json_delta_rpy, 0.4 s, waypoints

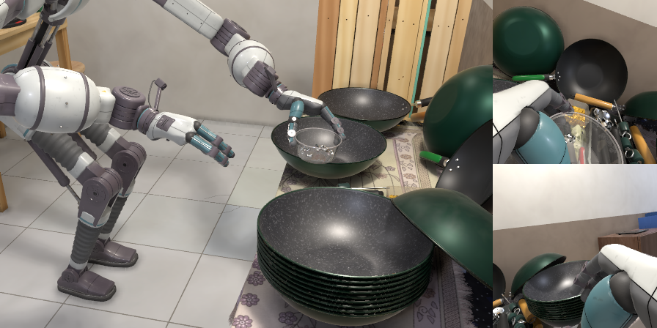R 613 -403 794, 72 26 -64, 59 -72 36, 50, tips 22 23 153, 30 94 155, 6 93 155. L 814 -113 728, 36 -68 -64, -89 -46 -1, 118, tips 21 14 151, 30 -130 153, 6 -121 155. Base. Camera 923 -1478 1347, -20 87 -46, 97 23 2

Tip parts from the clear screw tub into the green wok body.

{"right": {"position": {"x": 0.0, "y": 0.0, "z": 0.1}, "rotation": {"roll": -0.1, "pitch": 0.0, "yaw": -0.1}, "thumb": {"thumb_x": 0.3, "thumb_y": 0.6, "thumb_z": 0.1}, "index": {"index_x": 0.7, "index_y": 0.1, "index_z": -0.2}, "middle": {"middle_x": 0.0, "middle_y": 0.2, "middle_z": 0.1}}, "left": {"position": {"x": 10.7, "y": 81.5, "z": 10.7}, "rotation": {"roll": -0.3, "pitch": 0.2, "yaw": -8.4}, "grip": 0.87, "thumb": {"thumb_x": 0.2, "thumb_y": -2.0, "thumb_z": 0.7}, "index": {"index_x": -0.2, "index_y": 2.4, "index_z": 0.6}, "middle": {"middle_x": 0.3, "middle_y": 2.6, "middle_z": 0.0}}, "base": {"forward": -0.1, "left": 0.0, "turn_left": 0.0}}
